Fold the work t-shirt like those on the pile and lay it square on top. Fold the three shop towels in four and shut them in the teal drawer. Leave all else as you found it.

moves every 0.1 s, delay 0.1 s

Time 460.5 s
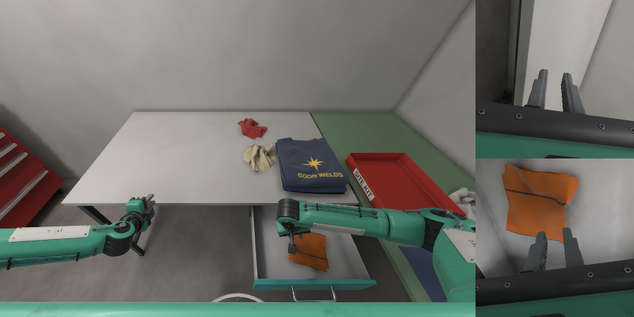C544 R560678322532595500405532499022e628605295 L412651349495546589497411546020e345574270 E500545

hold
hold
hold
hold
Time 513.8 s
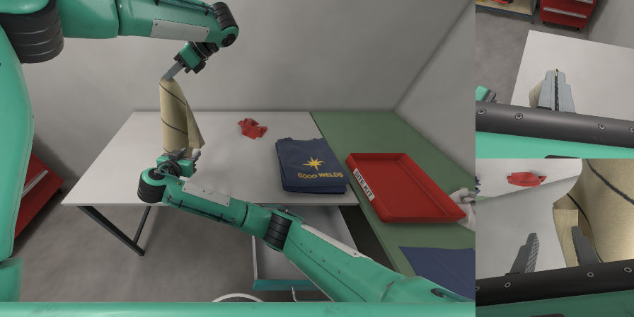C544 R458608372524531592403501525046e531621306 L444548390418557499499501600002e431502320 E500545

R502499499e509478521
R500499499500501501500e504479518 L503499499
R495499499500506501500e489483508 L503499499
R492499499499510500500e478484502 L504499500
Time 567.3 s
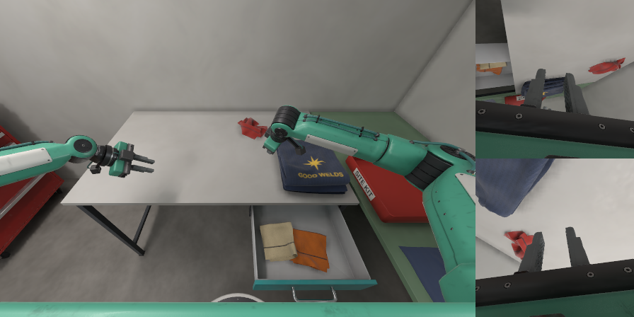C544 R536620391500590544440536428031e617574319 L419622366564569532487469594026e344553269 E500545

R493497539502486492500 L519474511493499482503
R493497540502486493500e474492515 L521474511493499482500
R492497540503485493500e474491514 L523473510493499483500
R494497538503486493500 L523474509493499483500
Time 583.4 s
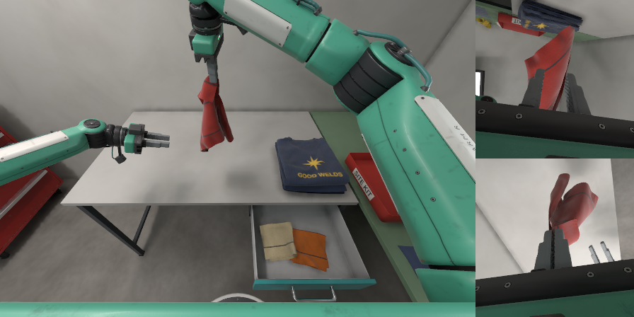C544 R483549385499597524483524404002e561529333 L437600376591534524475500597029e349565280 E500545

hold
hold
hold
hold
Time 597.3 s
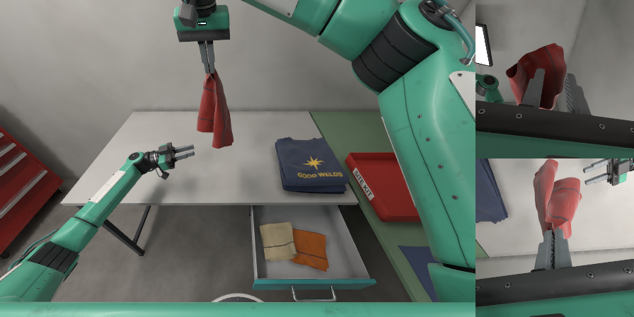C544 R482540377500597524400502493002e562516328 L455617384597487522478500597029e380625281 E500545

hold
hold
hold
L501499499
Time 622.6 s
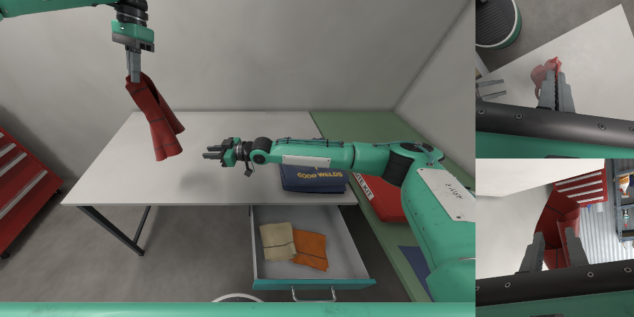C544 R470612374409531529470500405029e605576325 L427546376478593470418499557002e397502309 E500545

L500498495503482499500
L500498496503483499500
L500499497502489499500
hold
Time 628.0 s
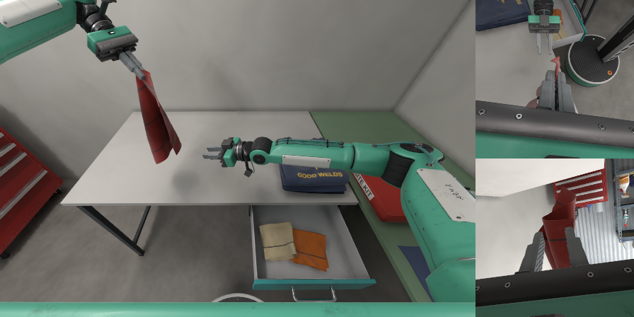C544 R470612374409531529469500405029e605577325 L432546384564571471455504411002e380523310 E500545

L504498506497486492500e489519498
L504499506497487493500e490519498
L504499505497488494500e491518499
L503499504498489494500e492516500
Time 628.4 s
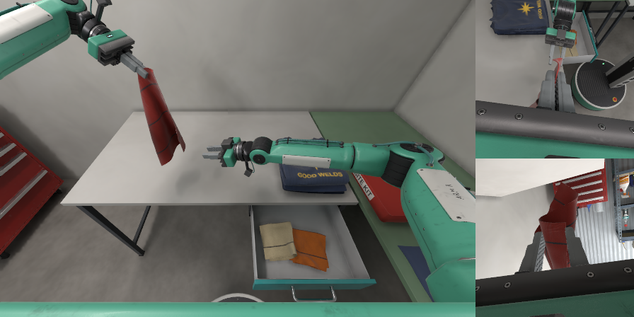C544 R470612374409531529469500405029e605577325 L433546388576562482475502403002e373531308 E500545

L503498504498491495500e495515500
L503498503498492496500e496513500
L503499503498493497500
L502499502499494497500
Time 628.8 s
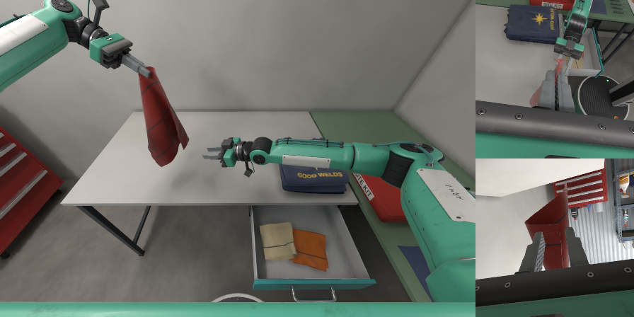C544 R470612374409531529469500405029e605577325 L434546390582556490488500401002e369537306 E500545

Le500508502
hold
hold
hold
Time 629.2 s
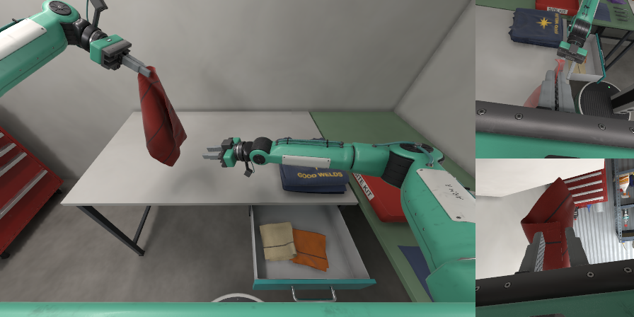C544 R470612374409531529470500405029e605577325 L434546390584554493492500400002e368539306 E500545

hold
hold
hold
hold
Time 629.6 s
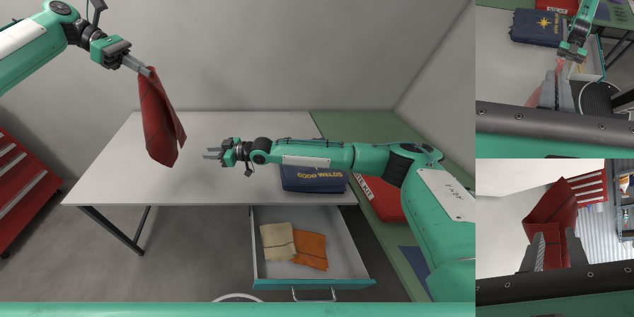C544 R470612374409531529470500405029e605577325 L434546390584554493492500400002e368539306 E500545

hold
hold
hold
hold
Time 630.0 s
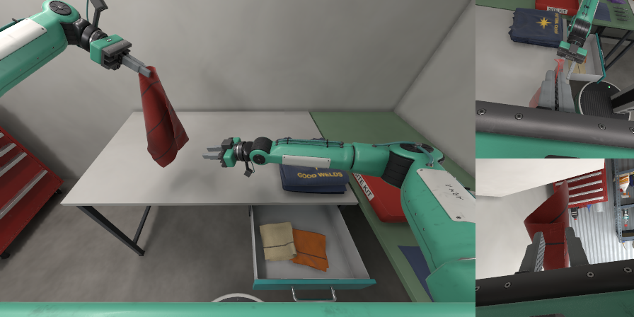C544 R470612374409531529469500405029e605577325 L434546390584554493492500400002e368539306 E500545

hold
hold
hold
hold
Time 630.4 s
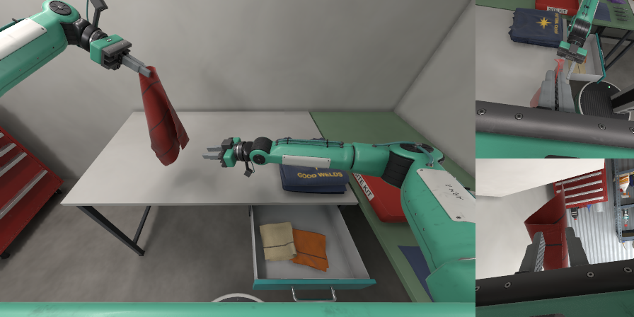C544 R470612374409531529469500405029e605577325 L434546390584554493492500400002e368539306 E500545

hold
hold
hold
hold
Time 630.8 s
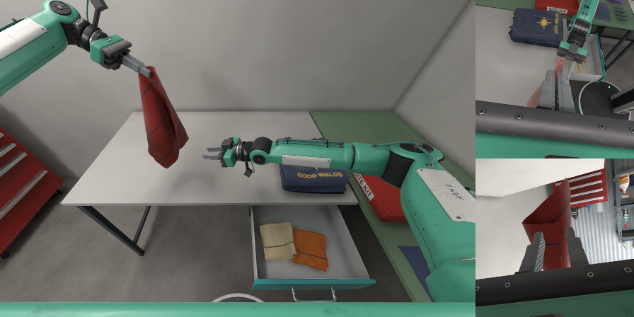C544 R470612374409531529469500405029e605577325 L434546390584554493492500400002e368539306 E500545

hold
hold
hold
hold
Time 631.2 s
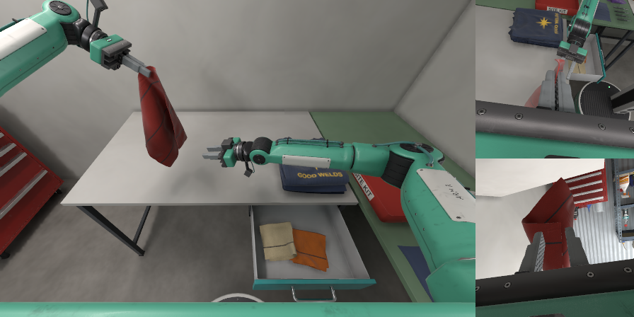C544 R470612374409531529470500405029e605577325 L434546390584554493492500400002e368539306 E500545

hold
hold
hold
hold
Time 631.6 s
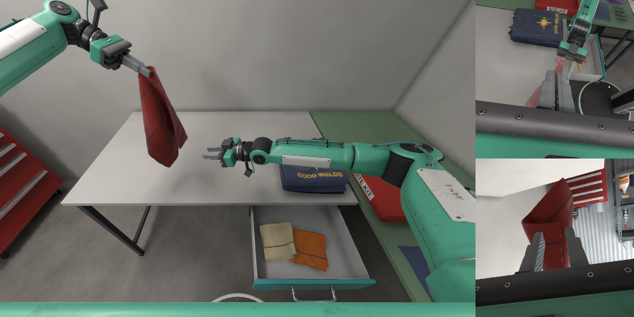C544 R470612374409531529469500405029e605577325 L434546390584554493492500400002e368539306 E500545

hold
hold
hold
hold
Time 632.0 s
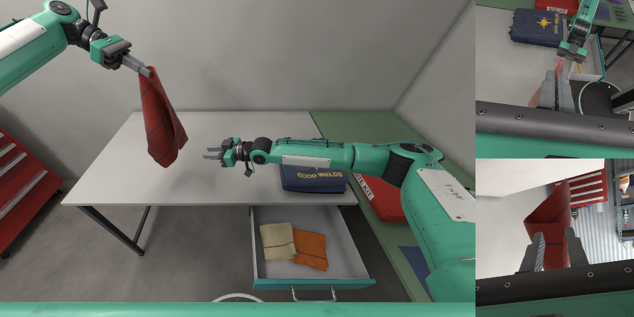C544 R470612374409531529469500405029e605577325 L434546390584554493492500400002e368539306 E500545

hold
hold
hold
hold
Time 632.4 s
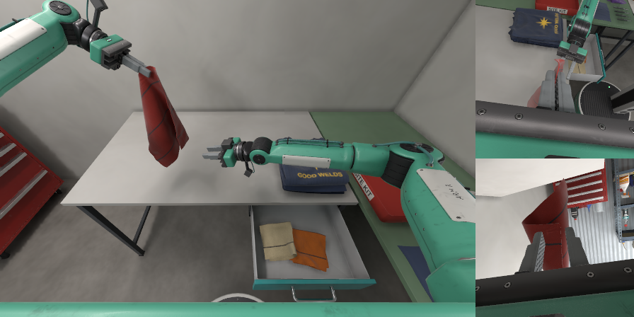C544 R470612374409531529469500405029e605577325 L434546390584554493492500400002e368539306 E500545

hold
hold
hold
hold
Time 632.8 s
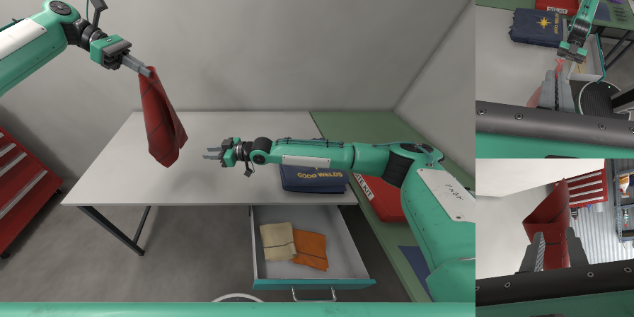C544 R470612374409531529469500405029e605577325 L434546390584554493492500400002e368539306 E500545

hold
hold
hold
hold
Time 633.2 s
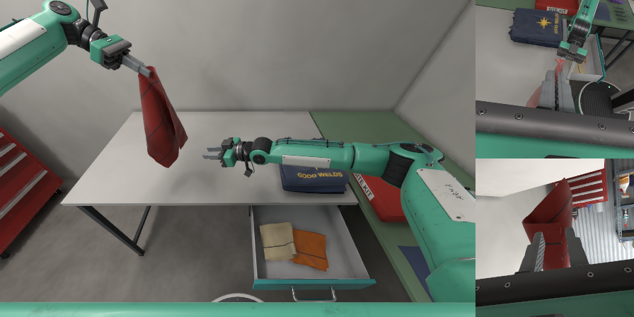C544 R470612374409531529469500405029e605577325 L434546390584554493492500400002e368539306 E500545

hold
hold
hold
hold
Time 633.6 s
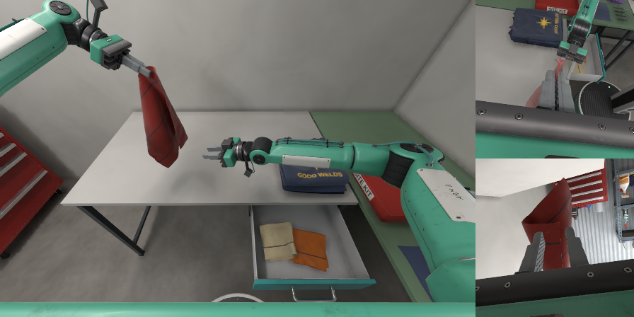C544 R470612374409531529469500405029e605577325 L434546390584554493492500400002e368539306 E500545

hold
hold
hold
hold
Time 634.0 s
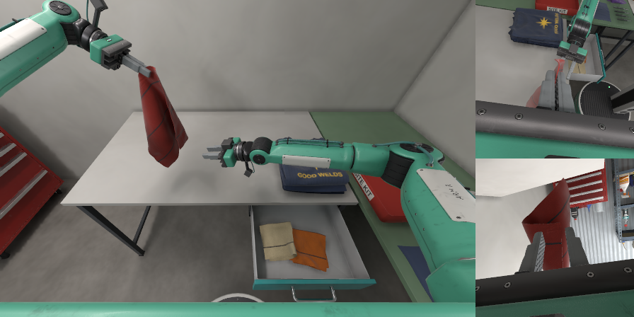C544 R470612374409531529469500405029e605577325 L434546390584554493492500400002e368539306 E500545

hold
hold
hold
hold
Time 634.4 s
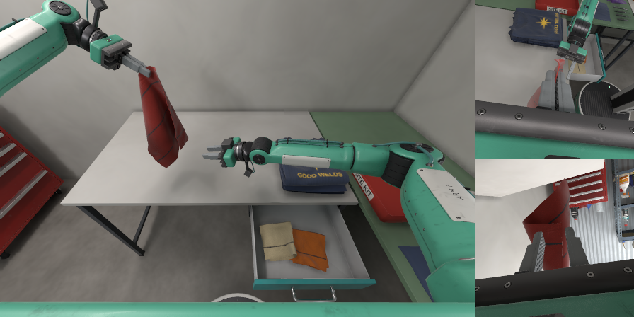C544 R470612374409531529469500405029e605577325 L434546390584554493492500400002e368539306 E500545

hold
R492499490
R491498491501506501500e492566482
R492498494502513501500e484588471
R492498497503517501500e474580470
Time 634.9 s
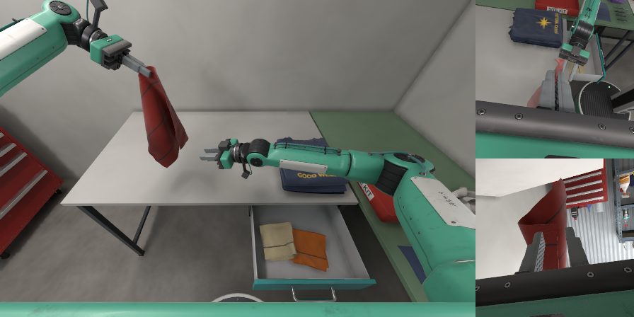C544 R467612372410530532467500406029e604589322 L434546390584554493492500400002e368539306 E500545

R489496496504518501500e465566473
R488497496504518501500e461556474
R488496496503518501500e458547475
R488497496503517501503
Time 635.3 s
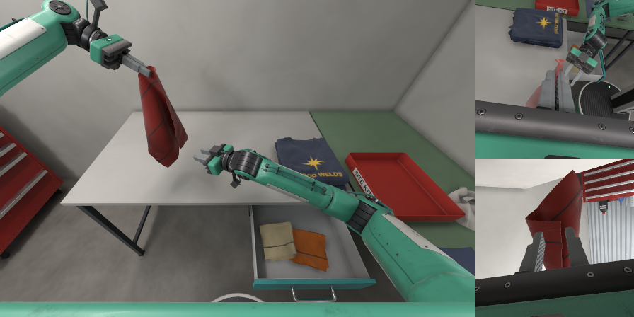C544 R463611371421528554445504417029e591619310 L434546390584554493492500400002e368539306 E500545

R488497497504517501500
R489497499504517501500
R489497500503518501500
R489497501503517501500
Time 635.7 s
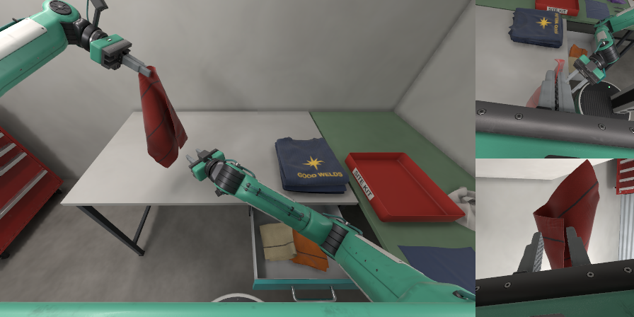C544 R458610370437524573426507434032e573633300 L434546391584554493492500400002e368539306 E500545

R490496501503517501500
R490496501503517501500
R490497501503517501500
R491497501503516501500e464499491
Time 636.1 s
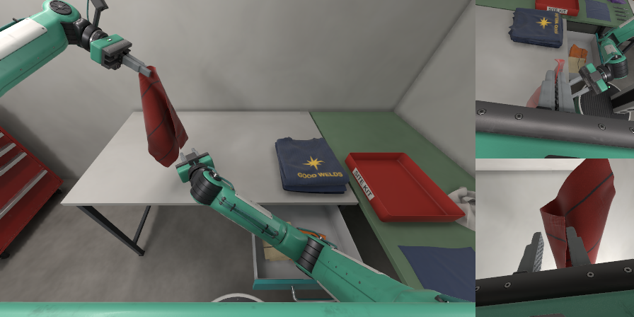C544 R453609371457520588411508455032e554640291 L434546391584554493492500400002e369539306 E500545

R494497500502510500500e485492507
Re506487522
Re516484528
R502500499e516482528
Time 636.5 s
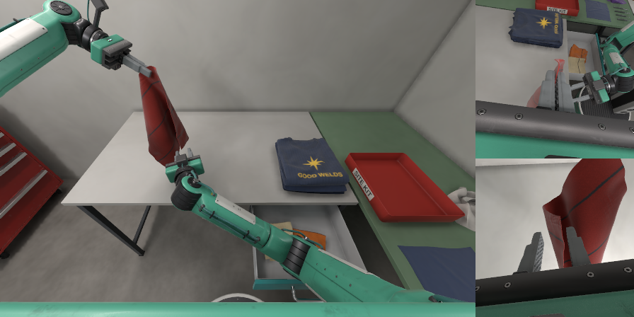C544 R451609372471517594405509469032e547637293 L434546391584554493492500400002e369539306 E500545

R500499499501501500500e509482524
R495498500501507500500e490487514
R492498501502513500500e475489506
R492498500502512501500e473491502
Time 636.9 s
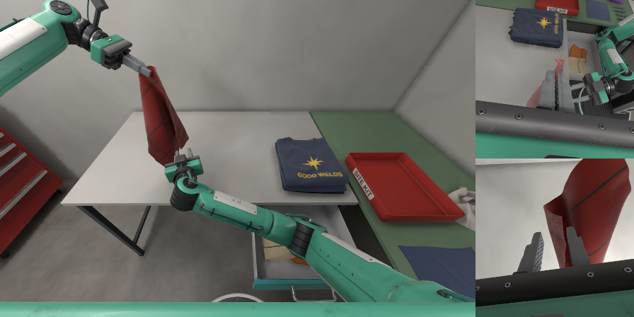C544 R450609372475516595404509473032e549631302 L434546391584554493492500400002e368539306 E500545

R495497500502509501500
R500498500501505500500
hold
hold
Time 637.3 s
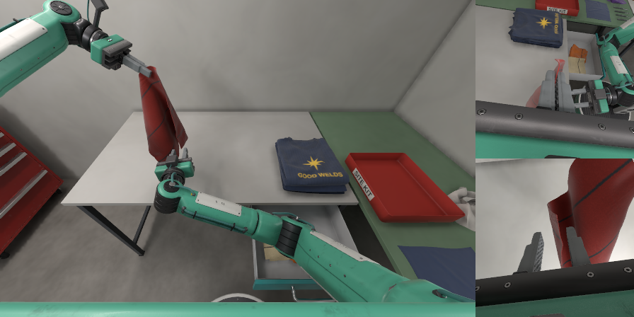C544 R447609373488514598401509487032e541629302 L434546391584554493492500400002e369539306 E500545

hold
hold
hold
R501499500
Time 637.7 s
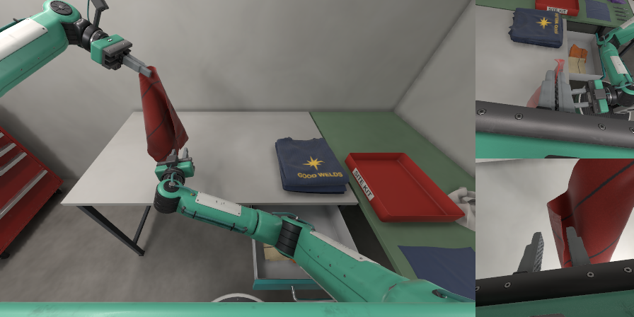C544 R447609373488514598401509487032e541629302 L434546391584554493492500400002e369539306 E500545

R502499501
hold
hold
hold
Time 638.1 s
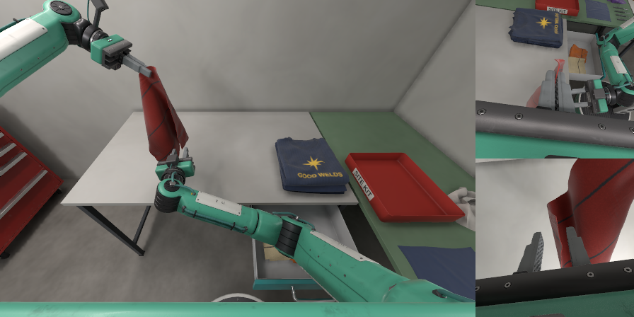C544 R447609373488514598401509487032e541629302 L434546391584554493492500400002e369539306 E500545

hold
hold
hold
hold
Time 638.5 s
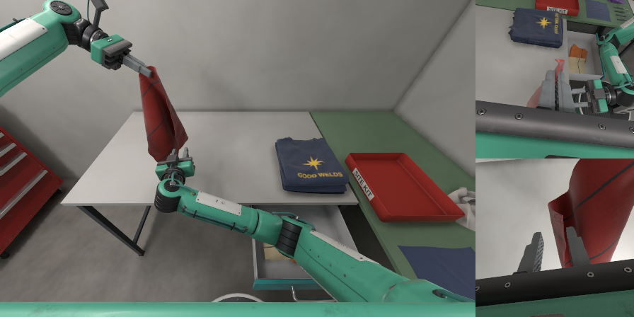C544 R447609373488514598401509487032e541629302 L434546391584554493492500400002e369539306 E500545

hold
hold
hold
hold
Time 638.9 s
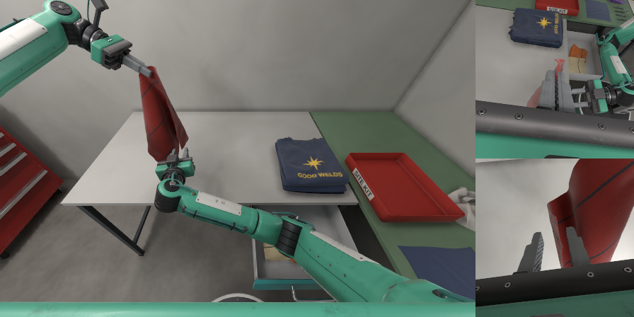C544 R447609373488514598401509487032e541629302 L434546391584554493492500400002e369539306 E500545

hold
hold
hold
R499500502
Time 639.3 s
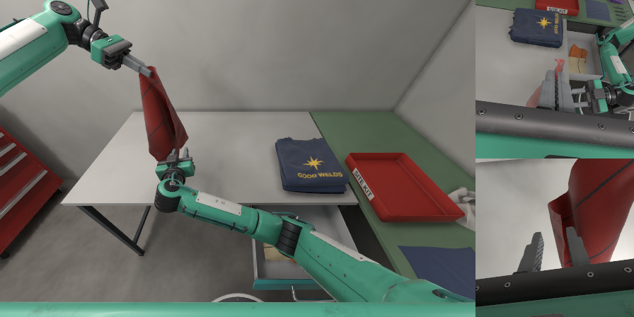C544 R447609373488514598401509487032e541629302 L434546391584554493492500400002e369539306 E500545

R497500506
R496501511
R496501513
R497501515
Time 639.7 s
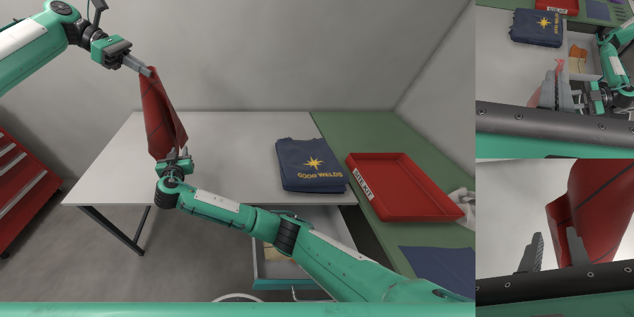C544 R446609377488514598401509487032e539628303 L434546391584554493492500400002e369539306 E500545

R498501516
R499501515
R499501512
R500500508
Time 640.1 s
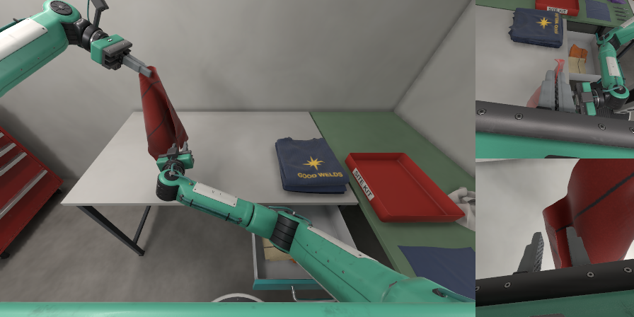C544 R444610384488514598401509487032e538625304 L434546391584554493492500400002e369539306 E500545

R501499504
hold
R501499500
hold
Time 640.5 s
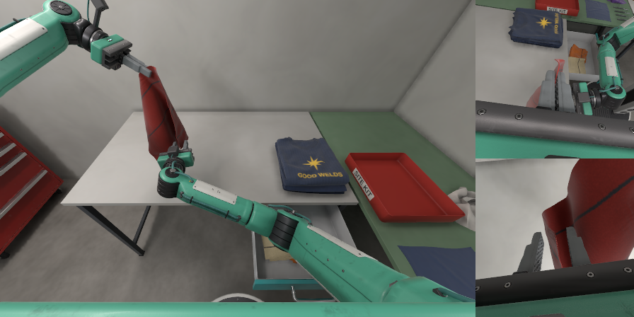C544 R444611386488514598401509487032e537625305 L434546391584554493492500400002e369539306 E500545

hold
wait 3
R501498498500500500482
Re500497503
R501499499
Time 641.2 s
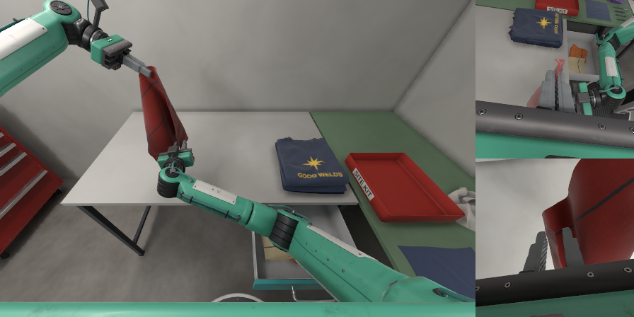C544 R444611386488514598401509487014e537624305 L434546391584554493492500400002e369539306 E500545

hold
hold
R501499499500500500486
hold
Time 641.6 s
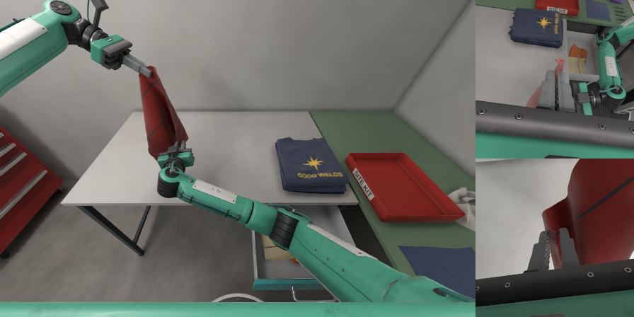C544 R444611386488514598401509487004e537624306 L434546391584554493492500400002e369539306 E500545

hold
hold
hold
hold
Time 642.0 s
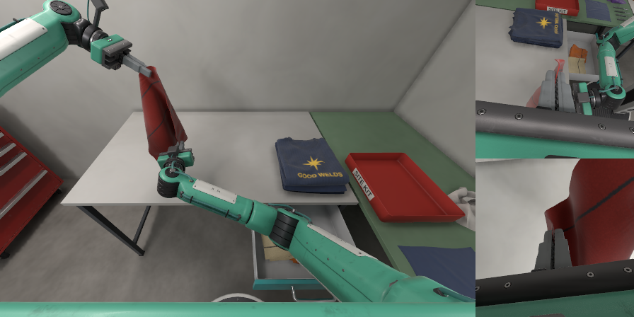C544 R444611386488514598401509487002e537624306 L434546391584554493492500400002e369539306 E500545

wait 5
R504498497499499499500 L501499497
R507497496498498498500 L499499496500499499500
R509497496497497497500 L498499495500499497500e497510500
R511497496496496495500 L497499494500500497500e497513499
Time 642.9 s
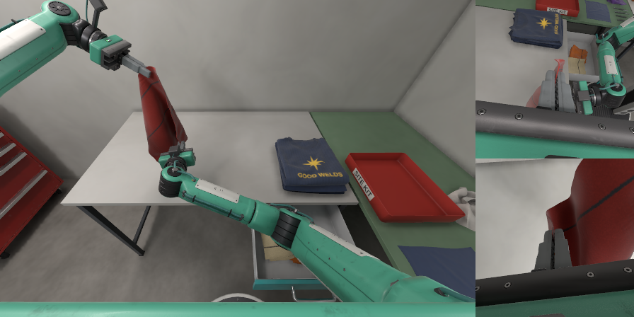C544 R446610385487516598402511485002e539624306 L434546390584553494493500400002e368540305 E500545

R512496495496495494500 L497500494499500497500e497513498
R514495494495494494500 L497500493499499496500e495512497
R515494493494493493500 L496500492500499495500e494513497
R517494492493492492500 L495500491500499495500e493515494
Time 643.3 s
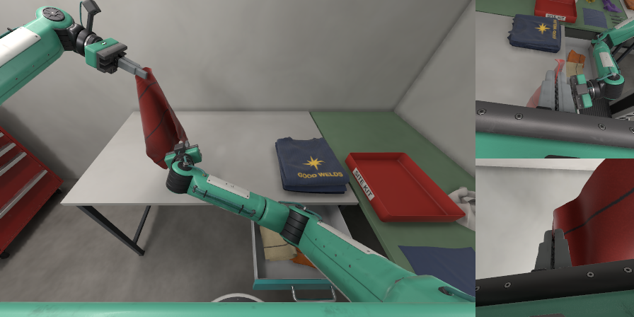C544 R451609383481525595405518476002e545624308 L432546388587549494493500400002e365545304 E500545

R517494493493492491500 L495502491500499495500e493514494
R518493493493492491500 L495503491500500495500e494513495
R517493492493492491500 L495503491500500495500e494516493
R517493492493492491500 L496504491500499495500e494515494
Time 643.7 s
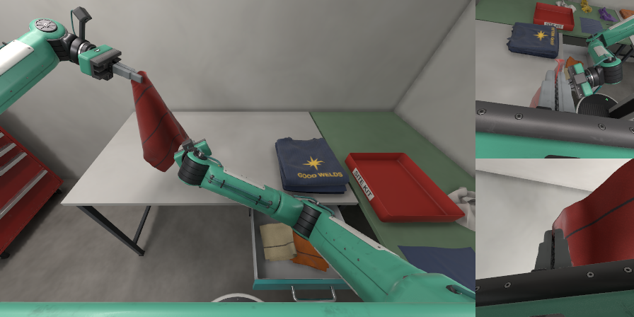C544 R458607381474537589411527463002e555622311 L429548384591542494494500400002e361551300 E500545

R517492493493492491500 L495504491500499495500e494516494
R517492493492492491500 L496504490500499495500
R517493492492492490500 L496506490499499494500
R516492492493492491500 L496506491499500494500e496516493
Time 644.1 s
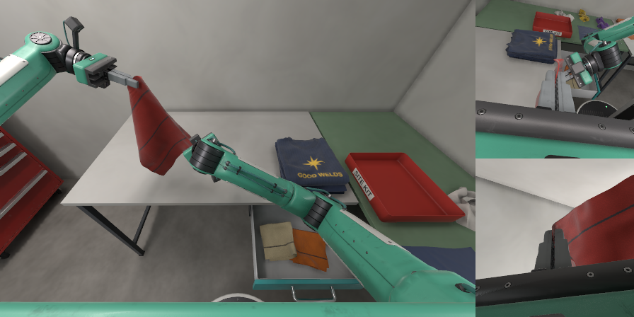C544 R465604378470551581421533449002e562618316 L427550381594535496495500400002e358557296 E500545

R516492493493493491500 L496508491500500495500e496516493
R515492493492493491500 L497509491500499495500e496517493
R516492493492492491500 L498509490500499495500e496518492
R515492492493492491500 L498509490500499495500e497518493
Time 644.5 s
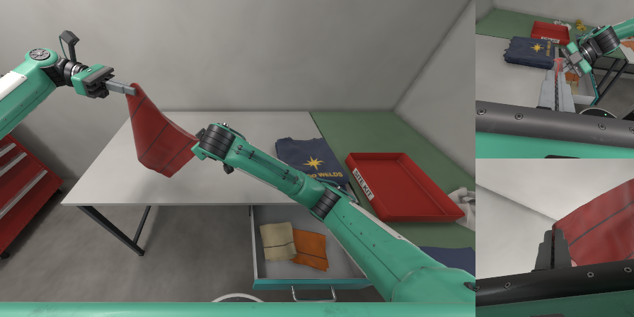C544 R471601375469564571432537437002e567612320 L425554377596527496496500400002e355563291 E500545

R515492492493492491500 L498510491500499495500e498520493
R514492492492492490500 L498511491500500495500e499520493
R514493493492492491500 L498511491500500495500e500521493
R514492493493492491500 L499512490500499494500e499521491
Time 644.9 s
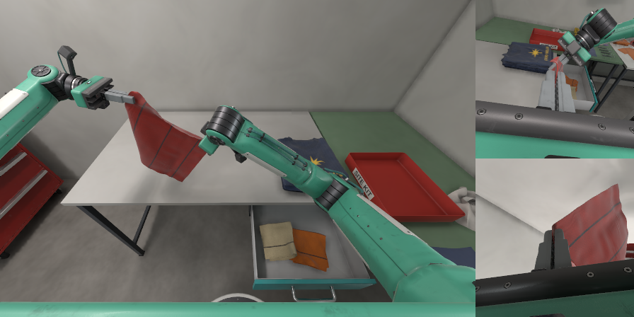C544 R477597372471575559445538425002e570606323 L423559374598520497497501400002e353571287 E500545

R514493493493492491500 L500513490499499494500e500522491
R513492493493492491500 L500513490499499495500e501522492
R512492493492492491500 L500514490500499495500e502523492
R511493493492492491500e505477510 L500515491500499495500e502522492
